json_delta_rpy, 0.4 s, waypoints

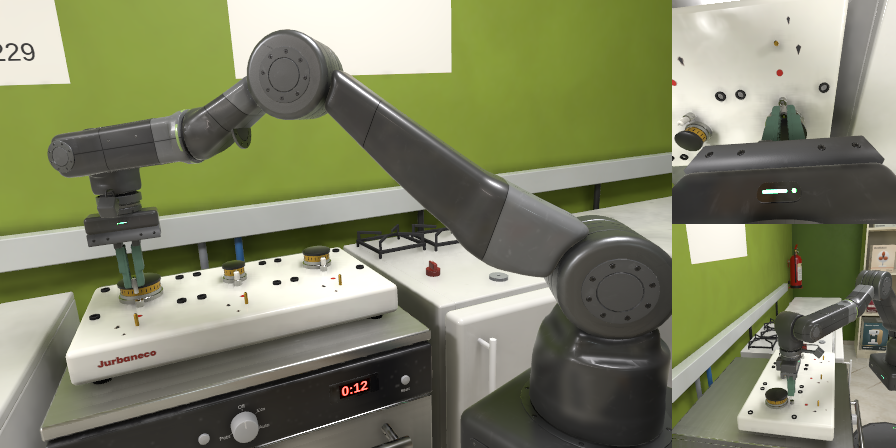R 647 407 971, 0 0 -100, 26 97 0, 9. Base. Camera -159 528 1215, 80 -56 -23, -58 -81 -7

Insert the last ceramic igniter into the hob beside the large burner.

{"arm": {"position": {"x": -0.1, "y": -2.4, "z": -0.2}, "grip": 0.00}, "base": {"forward": 0.1, "left": 0.0, "turn_left": 0.0}}
